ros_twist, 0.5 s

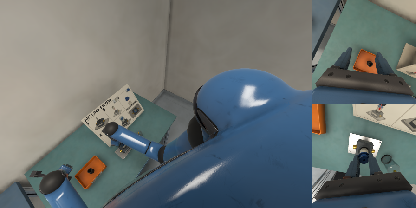R 437 -38 971, 0 0 -100, 63 -78 0, 28. L 461 286 1039, 44 24 -86, 47 -88 0, 69. Base. Camera 86 -48 1763, 46 -39 -80, -65 -76 0

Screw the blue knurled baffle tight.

right_twist: {linear: {x: 0.000, y: -0.002, z: 0.001}, angular: {x: 0.00, y: 0.00, z: 0.80}}
right_gripper: {position: 0.034}
left_twist: {linear: {x: 0.000, y: 0.000, z: 0.000}, angular: {x: 0.00, y: 0.00, z: 0.00}}
left_gripper: {position: 0.069}
cmd_vel: {linear: {x: 0.000, y: 0.000}, angular: {z: 0.000}}
